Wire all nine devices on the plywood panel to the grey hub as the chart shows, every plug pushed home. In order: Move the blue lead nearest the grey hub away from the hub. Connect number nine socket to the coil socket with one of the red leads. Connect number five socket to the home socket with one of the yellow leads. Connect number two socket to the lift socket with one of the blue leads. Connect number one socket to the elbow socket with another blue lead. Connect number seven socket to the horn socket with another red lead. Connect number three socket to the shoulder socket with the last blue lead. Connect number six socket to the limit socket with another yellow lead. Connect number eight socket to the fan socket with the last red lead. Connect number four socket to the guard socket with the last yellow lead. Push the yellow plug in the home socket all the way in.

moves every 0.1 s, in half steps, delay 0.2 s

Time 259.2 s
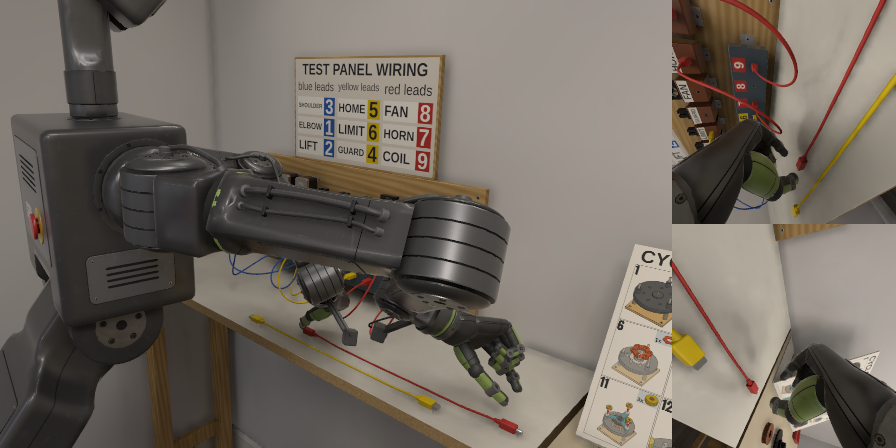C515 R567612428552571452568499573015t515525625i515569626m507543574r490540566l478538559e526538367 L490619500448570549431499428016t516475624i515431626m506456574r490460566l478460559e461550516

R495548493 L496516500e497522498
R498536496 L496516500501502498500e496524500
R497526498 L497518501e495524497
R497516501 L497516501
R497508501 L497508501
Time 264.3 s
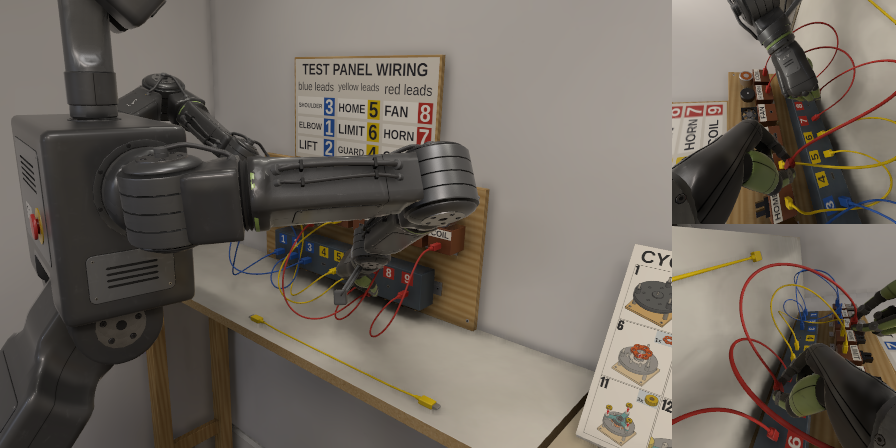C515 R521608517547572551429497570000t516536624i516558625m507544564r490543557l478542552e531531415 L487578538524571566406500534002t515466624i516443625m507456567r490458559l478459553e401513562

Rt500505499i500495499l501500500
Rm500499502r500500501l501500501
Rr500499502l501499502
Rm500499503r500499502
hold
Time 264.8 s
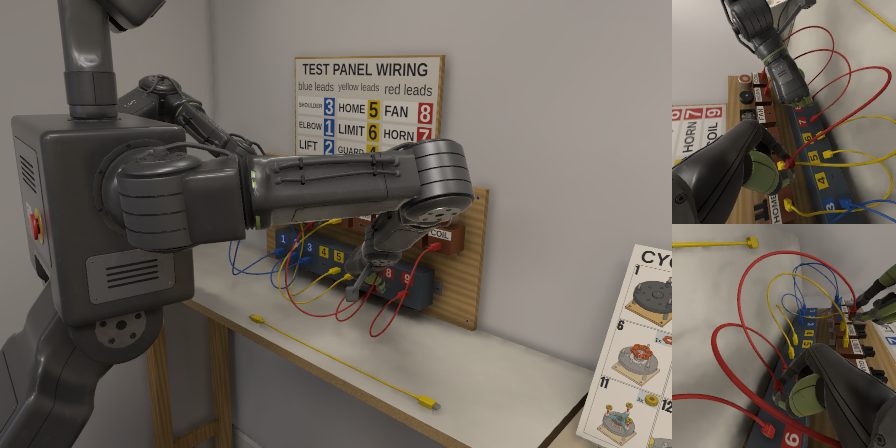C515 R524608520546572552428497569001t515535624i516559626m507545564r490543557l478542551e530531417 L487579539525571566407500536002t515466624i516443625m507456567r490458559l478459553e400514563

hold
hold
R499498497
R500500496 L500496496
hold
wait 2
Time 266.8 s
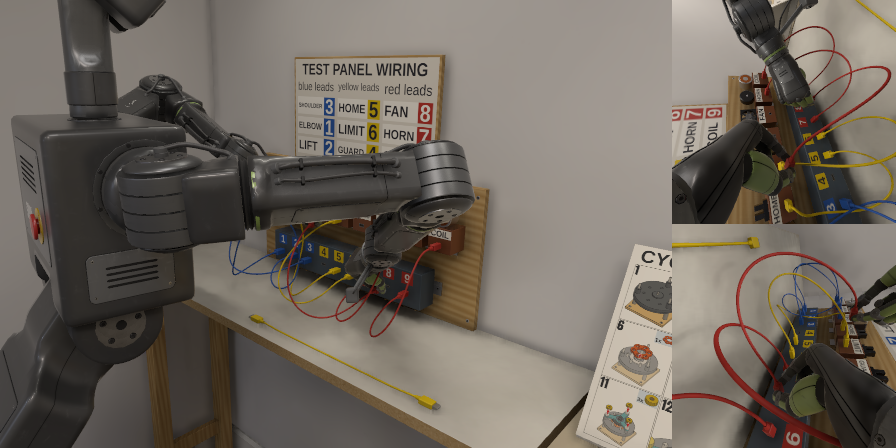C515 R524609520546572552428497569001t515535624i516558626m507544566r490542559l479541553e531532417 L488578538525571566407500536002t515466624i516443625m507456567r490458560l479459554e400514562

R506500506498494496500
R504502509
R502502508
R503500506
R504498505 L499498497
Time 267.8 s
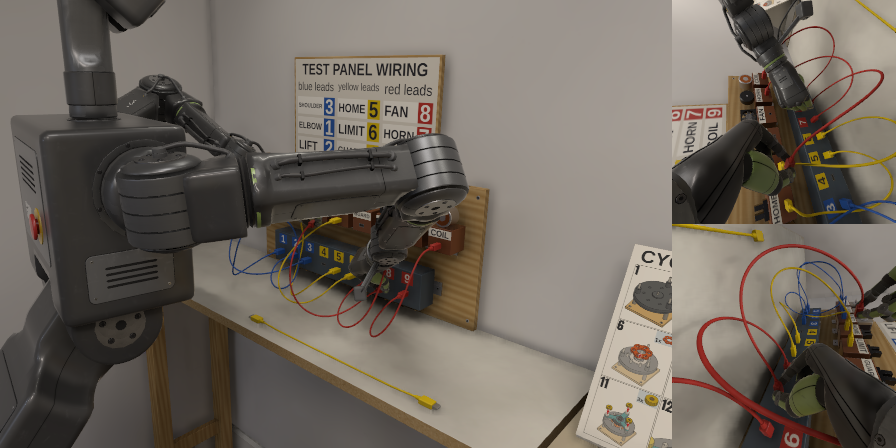C515 R526609523546572552425500566001t516535624i516558626m507544566r490542559l479541553e529530421 L487578538525571566407500536002t515466624i516443625m507456567r490458560l479459554e400514562

Rt500510497i501490497r500501498
Rt501511496i502489496m500501498l500500498
Rr500501498
Rm500501498
Rt500511497
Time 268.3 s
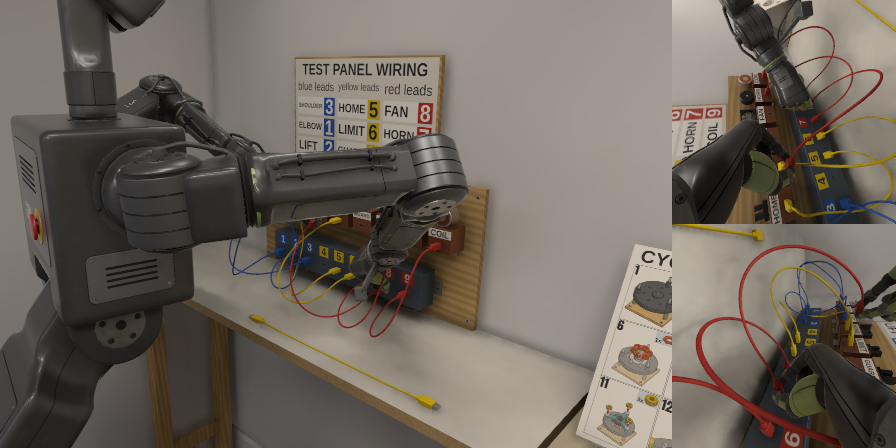C515 R527609523546572552425500566000t516536624i516558625m507544564r490543557l478541552e529530421 L488578538525571566407500536002t515466624i516443625m507456567r490458560l479459554e400514562

hold
hold
R506498501498500499500t500515495i502485495m499499501
R510498503499498497500t502528487i505473487m499499502r500499501l501500501
R513498505499498497500t504539478i508462477
R517498507498498496500t504539478i508462476m500501500
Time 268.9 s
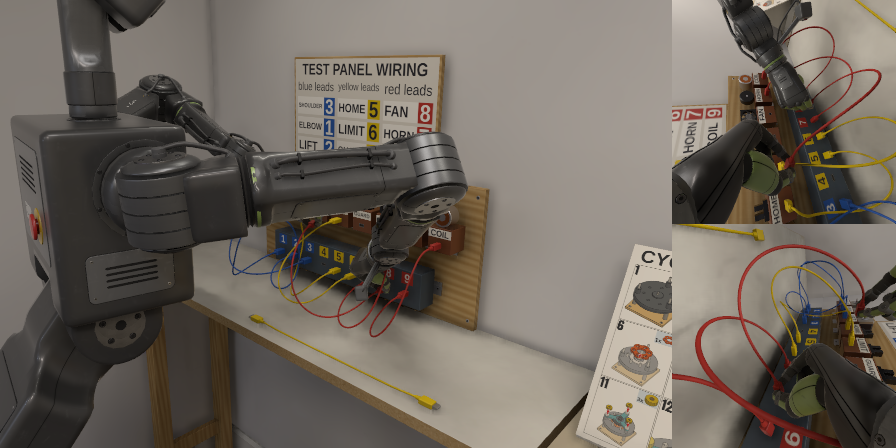C515 R527609523546572552425500566000t516536624i516557625m506545563r490543556l478541551e529530422 L488578538525571566407500536002t515466624i516443625m507456567r490458560l479459554e400514562

R518498508498498496500i508461475r500501499
R520498509m500500499l500501499
R521498508499500497500
R524500507
R517502507
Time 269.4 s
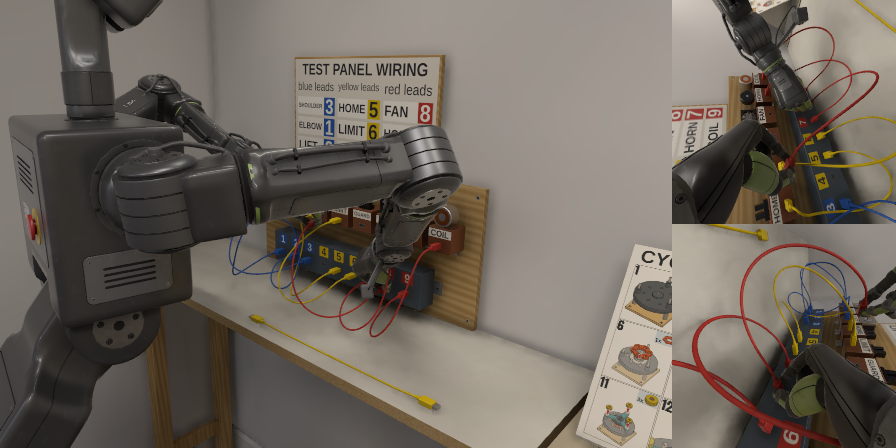C515 R529609524545572552423502563000t516538623i517558625m506545563r490543556l478542551e528528424 L487578538525571566407500536002t515466624i516443625m507456567r490458560l479459554e401514562

R516502509t503535481
R517500510
R517496510t504536479
hold
R515500506 Lt499495499
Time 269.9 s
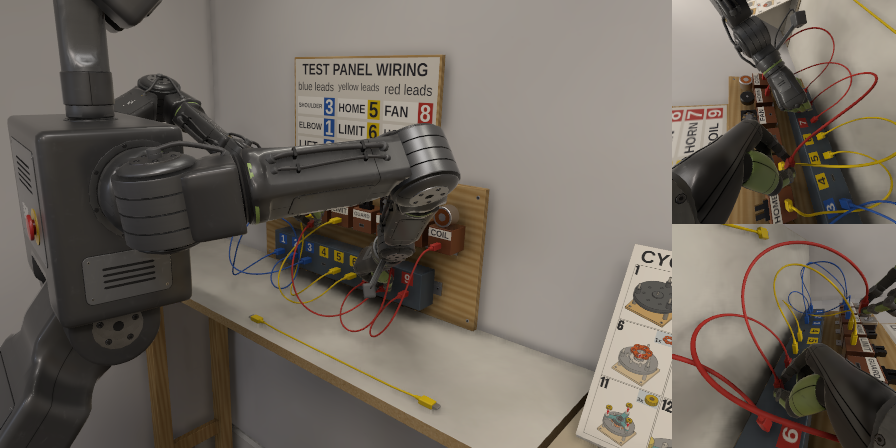C515 R529609525545573552422503563000t517539623i517559626m506545563r490543556l478542551e528528426 L487578538525571566407500536002t515466624i516443625m507456567r490458560l479459554e401514562

R508500502501504498500
R501498498503504499500
hold
R502496501
hold
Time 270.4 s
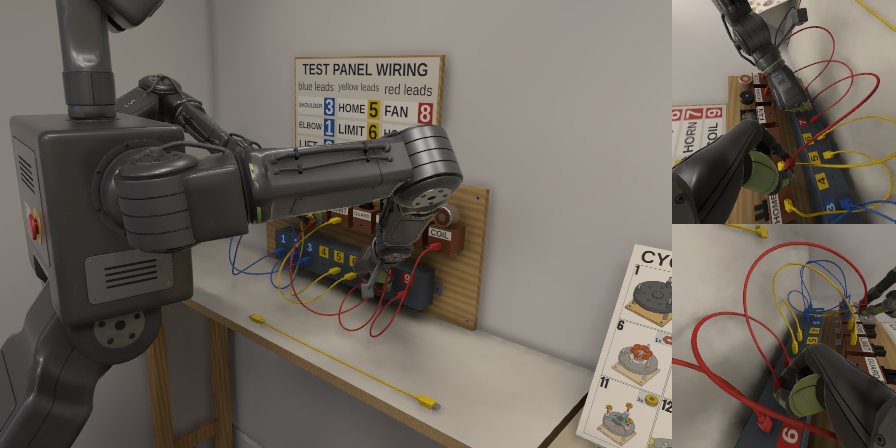C515 R529609524546572552423502564000t516539623i517559626m506545563r490543556l478542551e528528425 L488578539525571566407500536002t514466624i516443625m507456567r490458560l479459554e401514562

hold
Rt503529486i505468484
Rt501510496i502488496
Rt500499500i500501500
Rt500497500i499503500
Rt500496500i499505500
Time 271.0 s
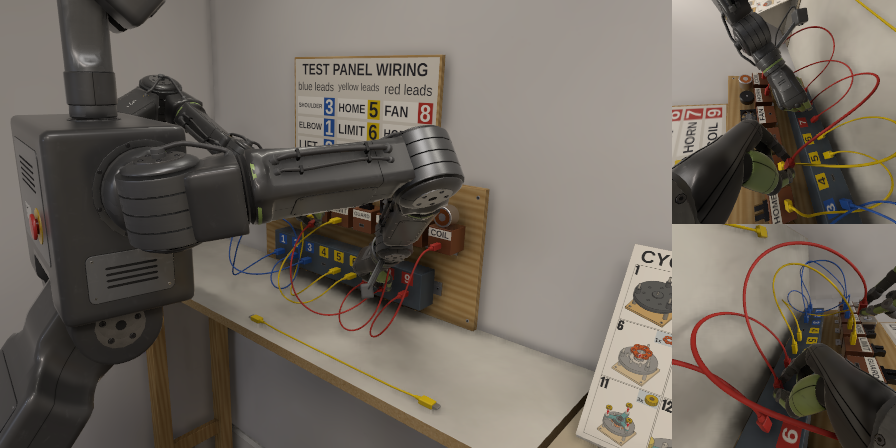C515 R529609524546572552423502564000t517538623i517559626m506545563r490543556l478542551e528528424 L488578538525571566407500536002t514466624i516443625m507456567r490458560l479459554e400514562

Rt499488500i499510499m500500502r500498503l500498503
Rt499490501i499508500m500499507r500499503l500499503 Lt502495499
Rt499493501i499503500m500499505r500498506l501498506
R495496493m500500506r500499504l500499504
R484476479m500500505l500500503
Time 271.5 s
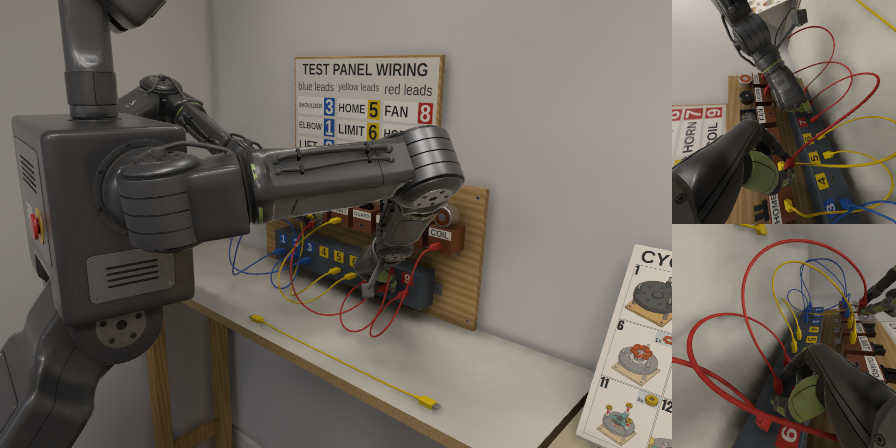C515 R529609525546572552423502564014t516528624i516569625m506544566r490542558l478541553e528528424 L488578539525571566407500536002t514466624i516443625m507456567r490458560l479459554e400514562

R468456463500502500500m500500505r500500502l500500502 L500498496
R448462442500508500500m500500502 L503492488500502500500
R434480427500514500500m500500501r500500502 L505488480500504500500
R428490421500518500500r500500502l501500501e511506449 L508484474501506498500
R429494420502520501500e509514452 L511484474501508498500
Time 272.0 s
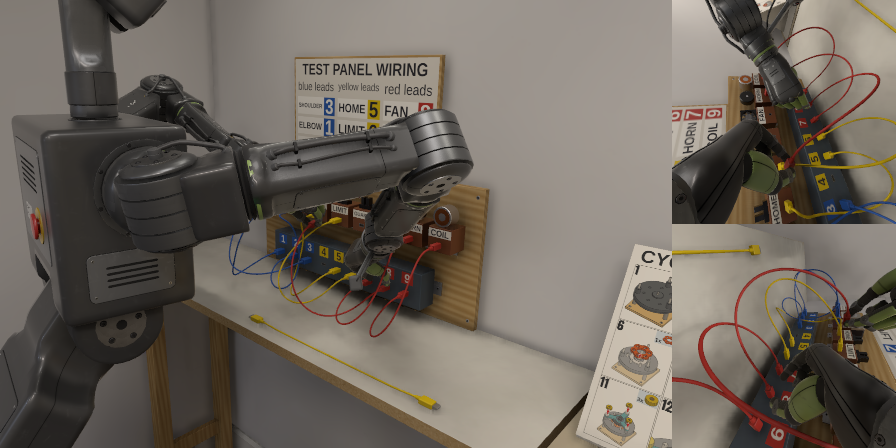C515 R522603517547572551425502566016t516525624i515569626m506543574r490541563l478540558e530523417 L488578538526571565407500537002t515466624i516443625m507456567r490458560l479459554e401514562

R437490417503524499500r500499501 L518482473500510500500e517482491
R456480417501530498500r500499501l500499501 L525482473497512501500e519480490
R501462431500534500500 L536484477498516499500e518486492
R547454446500536500500 L545492482498522499500e517494494
R573448457500536500500 L549496482498522499500
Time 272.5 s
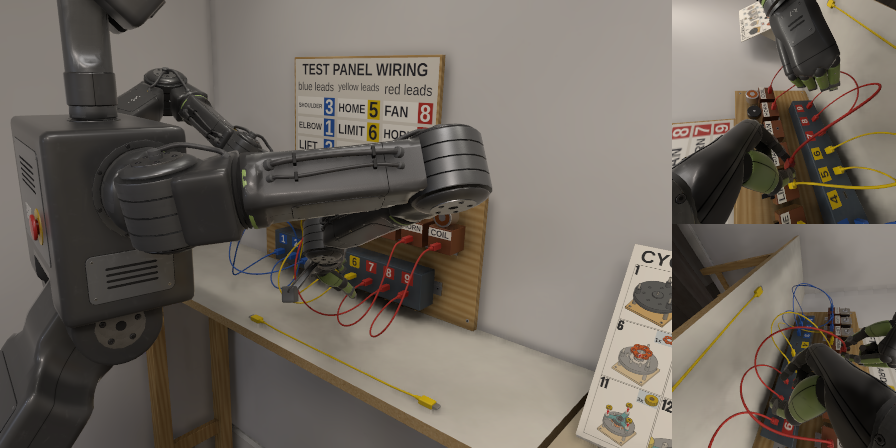C515 R505600495558571540442501581016t516525624i515569626m506543574r490540566l479539559e532526403 L493574531531571563410501544002t515466624i516443625m507456567r490458560l479459554e405510560

R581448459500538500500 L550504481498520499500t500494498i501506498r500500499
R583450460499538497500e490480446 L552512482498518499500t500493498i501507498m500500499l500500499
R580452461499536497500e491492448 L555514485498518499500t501492497i501508497m500500498r500499498l500500498
R577456466501534498500 L554516490499516497500t501491497i501509497m500500497r500499498
R569462473501530498500 L550516494499514497500t502490497i502510497r500499498l500499498
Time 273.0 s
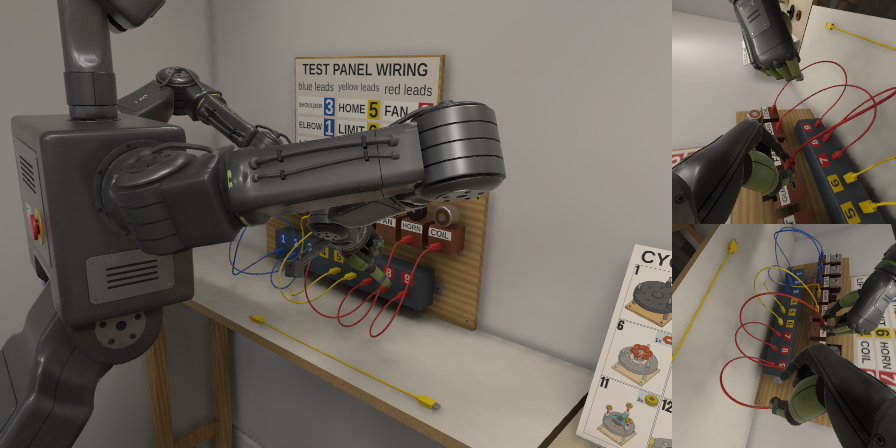C515 R525586481568571519473500596016t516525624i515569626m506543574r490540566l479539560e530518387 L507574526543572555420501560001t515466624i516443625m507456567r490458559l479459554e413510558

R545472482500522500500 L534510497498510499500t502489497i502510497m500499498r500499498
R524482491500512500500 L516504500
R507492495 L504500500t501491497i501509497
Lt501495498i500506498
R497498501 Lt501496499i500505499m500501501r500501501l500501501
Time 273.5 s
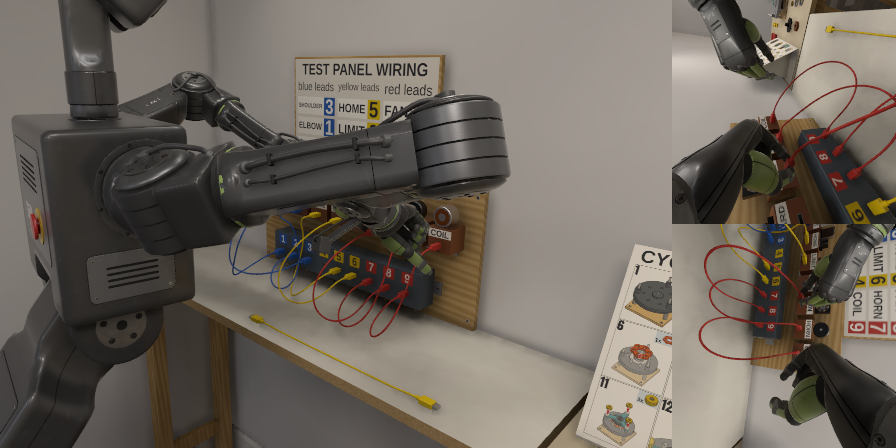C515 R541578474570571503497500600016t516525624i515569626m506543574r490540566l479539560e528516380 L519578524549572549427502568001t515465624i517443626m507455563r490457556l478458551e421512555

Lm500501502r500501502l500501502
Lm500501503
Li501505498r500500502
hold
hold
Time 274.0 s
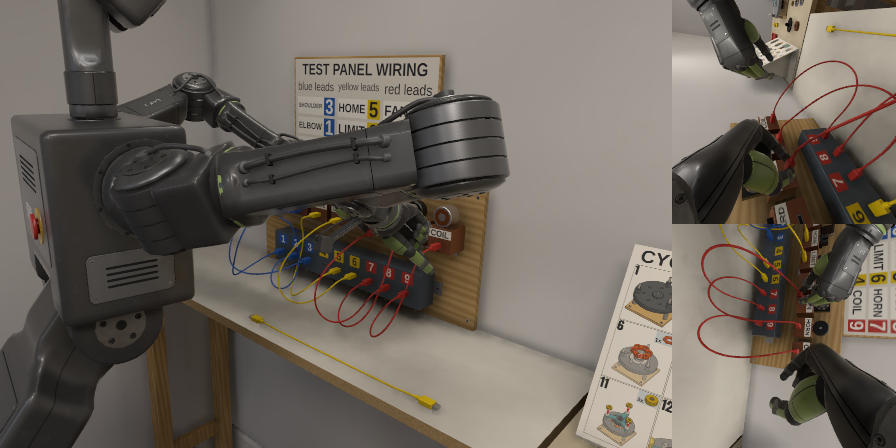C515 R541578473571571502497500600016t516525624i515569626m506543574r490540566l479539560e528516379 L520578524549572549427503568002t515466624i516443626m507456565r490458558l478459553e421512555

R496498500
R495498501 L496498502
hold
hold
hold
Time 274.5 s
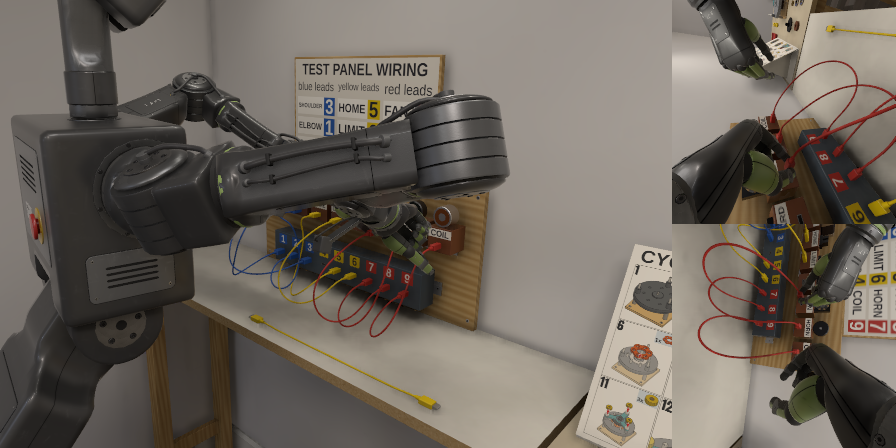C515 R541578474571571502497500600016t516525624i515569626m506543574r490540566l479539560e528516380 L519578524549572549427503568002t515466624i516443626m507456566r490458559l478459553e421513556

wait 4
L502498501497502501500
L508500502496502502500
L510500506
L510500506
L509502505
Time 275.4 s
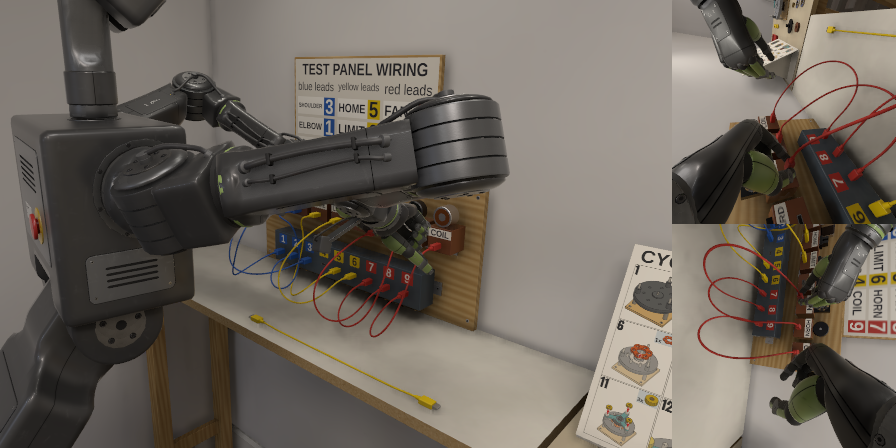C515 R540578474571571502497500600016t516525624i515569626m506543574r490540566l479539560e528516380 L520579525549573548428503569002t515466624i516443626m507456566r490458559l478459553e422512555

L505502503
L502500504
L501498505498500499500
hold
hold
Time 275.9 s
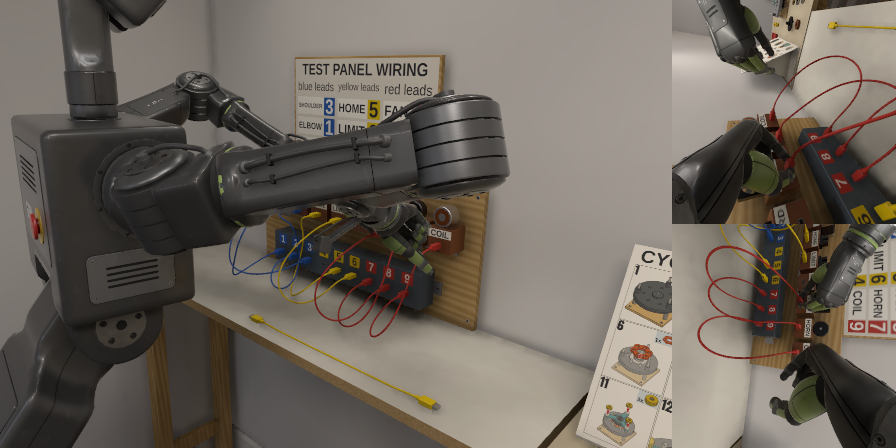C515 R541578474571571502497500600016t516525624i515569626m506543574r490540566l479539560e528516380 L523579526548573548428503569002t515466624i516443626m507456566r490458559l478459553e423512554

L499498502l501500501
hold
Lt500493498
Li501506498m500500499r500500499l500500499
Lt501491498i501508498m500500498r499500498
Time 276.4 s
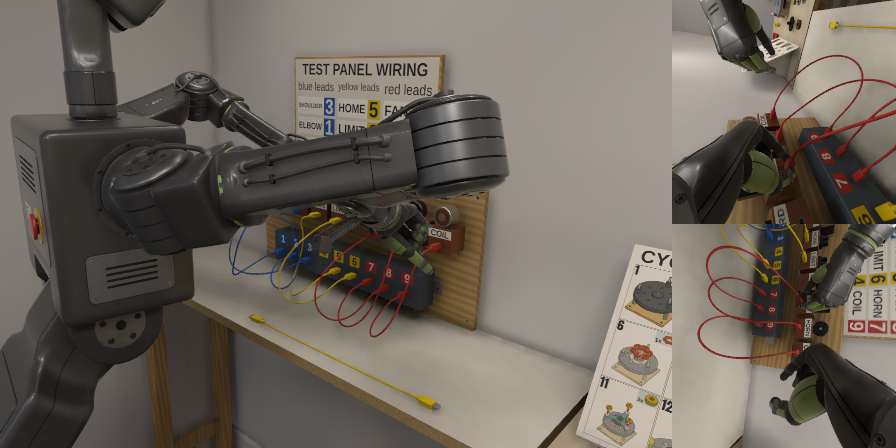C515 R541578474571571502497500600016t516525624i515569626m506543574r490540566l479539560e528516380 L523579526549574547428504569002t515466624i516443625m507456566r490458559l479459554e423512554

Lt500490497i501509497m500499498r499499497l500499498
L499498502t501486495i502514495r500500498
L501500505502500501500t503474488i505526487r501500500
L504500509503500502500t505462479i508538476l500501500
L505498512503502502500t505462479r499500500
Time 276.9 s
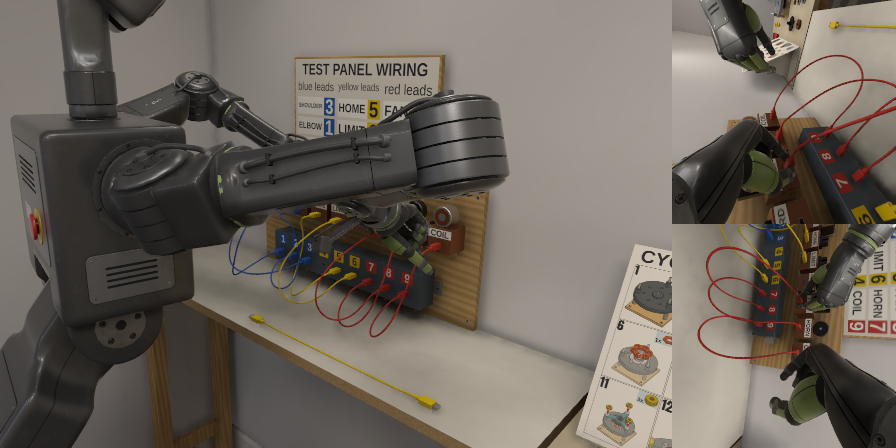C515 R540578474571571502497500600016t516525624i515569626m506543574r490540566l479539560e528516380 L523579526549574547428504569001t515465624i516443626m507455564r490457557l478458552e423512554

L505498515503502502500t505462479i508538475m500500499r499499499
R499498502 L505500519i508539475l500499499
L507500520503500502500
L505500524503500502500
L505502524
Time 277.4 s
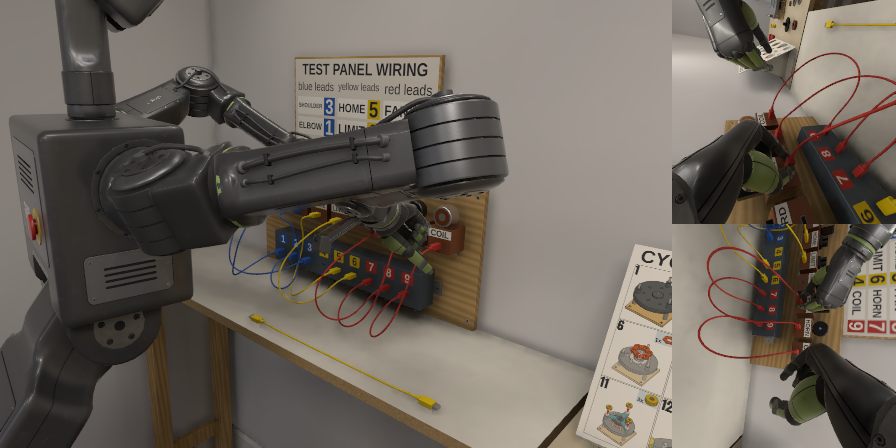C515 R540578473571571503497500600016t516525624i515569626m506543574r490540566l479539560e528516380 L524579528548574547429501571000t516463623i517443626m507455564r490457557l478458551e424510553

L508504523
L509504517
L509500517t504465480m500500499r500500499
L508498518
hold
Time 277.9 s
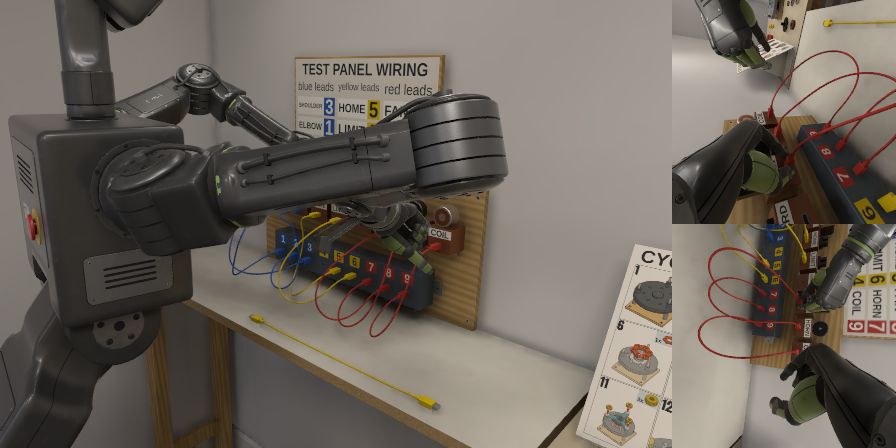C515 R540578473571571503497500600016t516525624i515569626m506543574r490540566l479539560e528516380 L525579528548574548430500571000t516462623i517443626m507455563r490457556l478458551e425509552

L504502516
L500500507501498498500
L499498502499496497500
L500498500
hold
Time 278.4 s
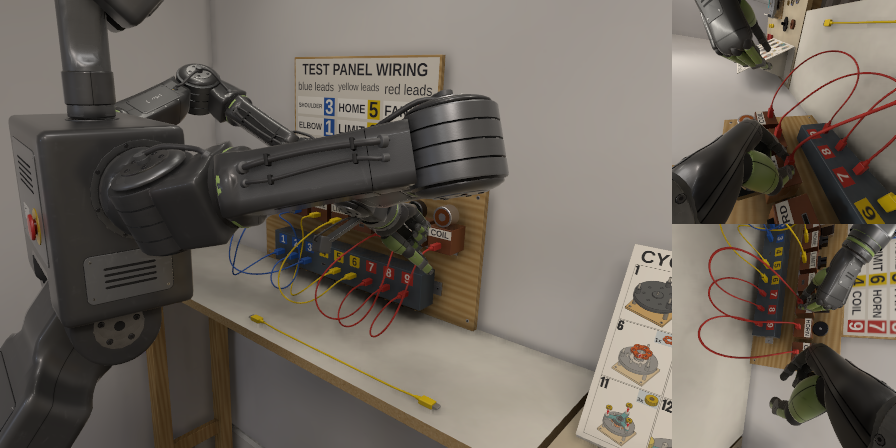C515 R541578473571571503497500600016t516525624i515569626m506543574r490540566l479539560e528516380 L525579528548574548429500571000t516462623i516443626m507455563r490457556l478458551e425509552

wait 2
Lt503472487i506532482
Lt501490497i502512496
Lt500501500i500499500
L499498502t500502500i499497500
Lt500504500i499495500
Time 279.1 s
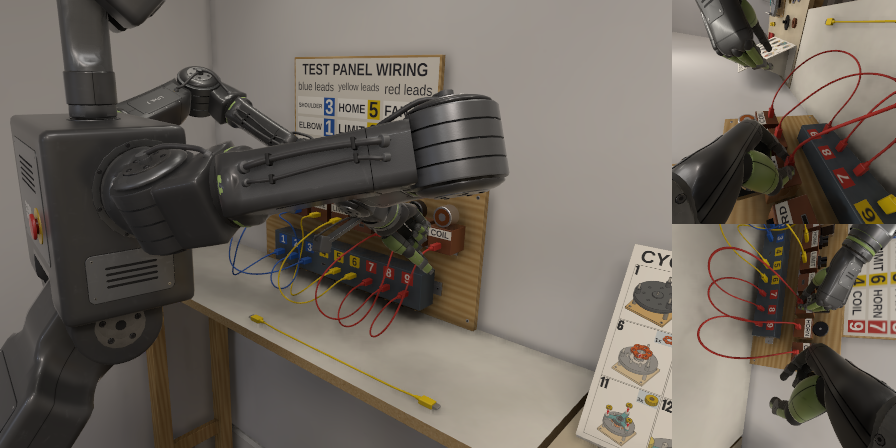C515 R541578474571571502497500600016t516525624i515569626m506543574r490540566l479539560e528516380 L525579528547574548429500570000t515464623i517443626m507455563r490457556l478458551e425510553

Lt500510500i499489499m500501505r500502504l501502503
Lt500510501m500501504r500501503l500501503
Lt500506501i500495500m500501507r500502507l501502505
L493494496m499501507r500500504
L480474486502500501500i500501500m499500506r500500504l500500502e493472492
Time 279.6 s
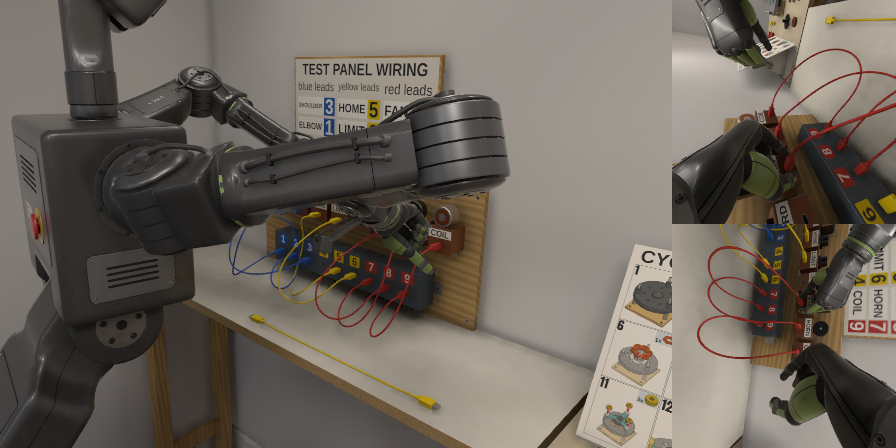C515 R541578474571571502497500600016t516525624i515569626m506543574r490540566l479539560e528516380 L525579528547574548428500570014t515473624i516432625m507456566r490458559l478459553e425510553

R497500498500502500500 L466456476503496502500m500500502r500500502l500500502e486456488
R497506489500508500500 L453466473503484502500m500500502r500500502e487476495
R495514481501514498500 L449488477502470501500e494500503
R497518477500518500500 L450502483501466498500r500501501l501500502e506510501
R497518477500518500500 L452508484499464497500r500501501e514508496
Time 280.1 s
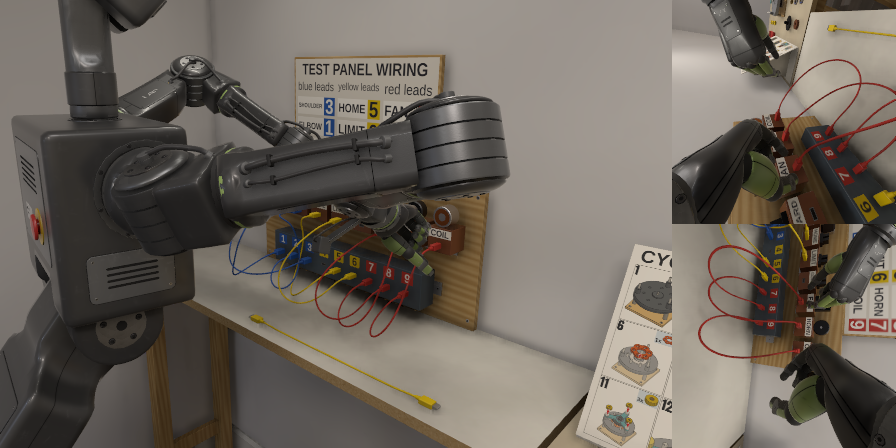C515 R541579473571571501499500600016t516525624i515569626m506543574r490540566l479539560e528517380 L518573524544573552425498566016t515475624i516431625m506457573r490459564l478460558e422504552

R497520477500518500500 L453512485499464497500
R497518477500518500500 L453514485500464500500r500500501
R495518476498516499500 L452518486500464500500
R495518476498516499500e504506514 L452522486503464499500
R497518477500518500500 L454528487503464499500
